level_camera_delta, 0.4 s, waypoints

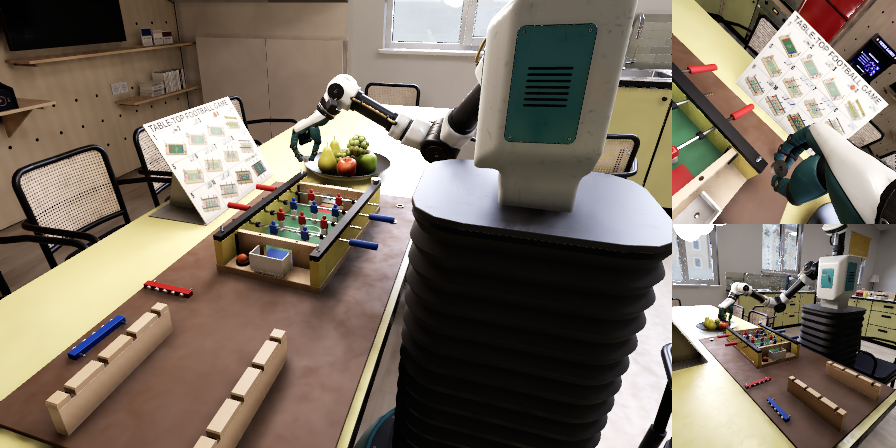R -87 395 1239, -1 100 -1, -99 -1 13, 16, tips 15 30 124, 25 62 126, 5 60 125, -10 42 56, -22 42 51. Base. Camera 1286, 0 45 90, 100 0 0

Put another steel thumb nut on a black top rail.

R493489487500438502486t504526490i497485494m500490496r500500500l500500500 B500500500
